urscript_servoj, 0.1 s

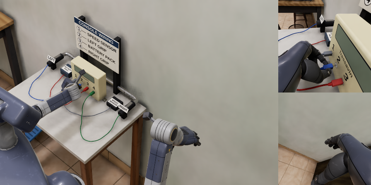R joints 39 73 -30 96 45 -116 19, 521 -281 425, 0 0 -100, 100 0 0, 96, tips 15 -12 123, 21 106 124, 4 106 125, -13 107 122, -28 104 102. L joints 40 41 -47 49 -22 -56 129, 637 496 61, 64 12 -76, 18 -98 0, 1, tips 17 -35 124, 16 -58 125, 6 -44 65, -10 -42 58, -21 -41 52. Torso joints 616. Base. Camera -235 -809 1662, 49 48 -73, 73 -68 4
servoj([0.6780, 1.2716, -0.5150, 1.6825, 0.7842, -2.0165, 0.3260]) # right
rq_move(0) # right
set_thumb([0.015, -0.012, 0.123]) # right
set_index([0.021, 0.106, 0.124]) # right
set_middle([0.004, 0.106, 0.125]) # right
set_ring([-0.013, 0.107, 0.122]) # right
set_little([-0.028, 0.104, 0.102]) # right
servoj([0.6919, 0.7117, -0.8202, 0.8610, -0.3793, -0.9829, 2.2553]) # left
rq_move(251) # left
set_thumb([0.017, -0.035, 0.124]) # left
set_index([0.016, -0.058, 0.125]) # left
set_middle([0.006, -0.044, 0.065]) # left
set_ring([-0.010, -0.042, 0.058]) # left
set_little([-0.021, -0.041, 0.052]) # left
set_torso([0.616])
set_base([0.000, 0.000, 0.0000])

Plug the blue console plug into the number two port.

servoj([0.6777, 1.2717, -0.5154, 1.6815, 0.7838, -2.0158, 0.3258]) # right
servoj([0.6806, 0.7237, -0.8162, 0.8398, -0.3760, -0.9764, 2.2597]) # left
rq_move(255) # left
set_thumb([0.017, -0.048, 0.120]) # left
set_index([0.018, -0.045, 0.120]) # left
set_middle([0.006, -0.045, 0.064]) # left
set_ring([-0.010, -0.042, 0.057]) # left
set_little([-0.021, -0.042, 0.052]) # left
set_base([0.000, 0.000, 0.0001])
